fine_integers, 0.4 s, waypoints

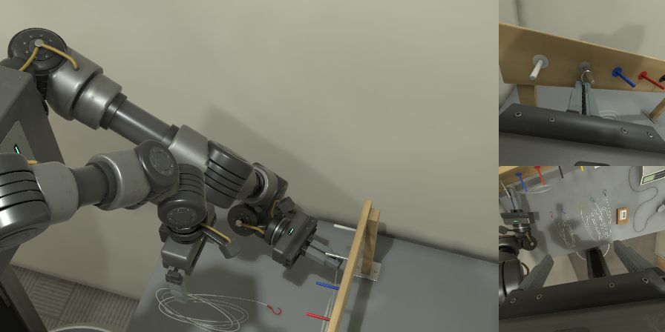R 455 41 1211, 0 0 -100, 0 -100 0, 110. L 636 283 932, 98 -19 -7, -19 -98 0, 3. Camera 834 -554 2421, -24 54 -80, 93 35 -4
45518,4117,121140,31416,3,-11,11000,63617,28324,93175,21928,-2175,20536,319

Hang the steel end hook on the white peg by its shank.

45498,4099,121155,31417,3,-7,11000,63180,28282,93551,21964,-2133,20513,0
